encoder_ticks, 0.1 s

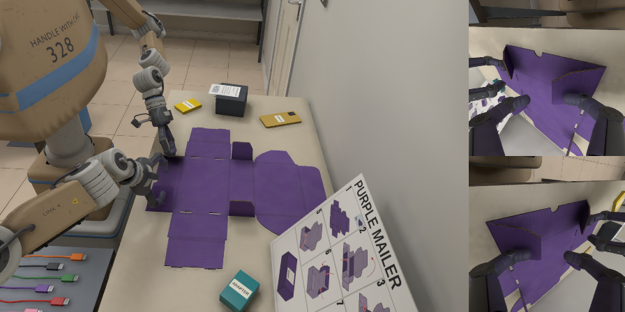R joints 17 41 -63 119 -27 -41 22, 286 -78 54, 34 57 -75, 0 80 60, 48, tips 0 -32 131, 0 33 131. L joints 29 35 -79 117 -20 -46 28, 284 34 53, 34 -56 -75, 0 80 -60, 47, tips 0 32 131, 0 -32 131. Torso joints 585. Base. Camera 450 -689 702, 2 75 -66, 100 2 6
2247,2513,1333,3405,1741,1578,2297,48,0,-32,131,0,33,131,2382,2445,1146,3375,1822,1520,2362,47,0,32,131,0,-32,131,585,0,0,2048

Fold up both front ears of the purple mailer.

2229,2473,1318,3349,1791,1587,2236,50,0,-34,131,0,33,131,2362,2408,1131,3314,1877,1537,2307,49,0,33,131,0,-32,132,585,0,0,2048
